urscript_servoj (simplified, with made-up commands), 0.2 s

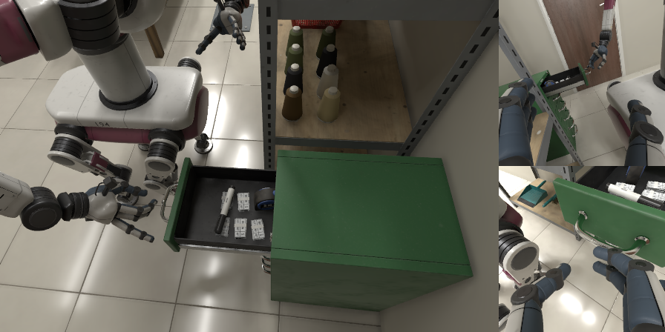R joints 113 135 26 116 -1 -32 -70, 204 -403 40, 60 44 -67, 59 -81 0, 30, tips 0 -25 145, 23 24 147, 0 23 147, -23 103 128. L joints 110 66 42 128 16 -36 -100, 344 88 154, -12 -99 -7, -92 14 -37, 126, tips 0 76 145, 23 -74 147, 0 -74 147, -23 -74 147. Torso joints 8. Camera 560 -707 747, -11 52 -85, 99 11 -6
right: servoj([1.9695, 2.3637, 0.4460, 2.0252, -0.0165, -0.5572, -1.2293])
right: rq_move(193)
right: set_thumb([0.000, -0.025, 0.145])
right: set_index([0.023, 0.024, 0.147])
right: set_middle([0.000, 0.023, 0.147])
right: set_ring([-0.023, 0.103, 0.128])
left: servoj([1.9113, 1.1545, 0.7277, 2.2338, 0.2810, -0.6286, -1.7415])
left: rq_move(0)
left: set_thumb([0.000, 0.076, 0.145])
left: set_index([0.023, -0.074, 0.147])
left: set_middle([0.000, -0.074, 0.147])
left: set_ring([-0.023, -0.074, 0.147])
set_torso([0.008])

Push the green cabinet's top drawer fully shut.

right: servoj([1.9692, 2.3623, 0.4479, 2.0291, -0.0166, -0.5524, -1.2266])
right: rq_move(195)
right: set_thumb([0.000, -0.024, 0.145])
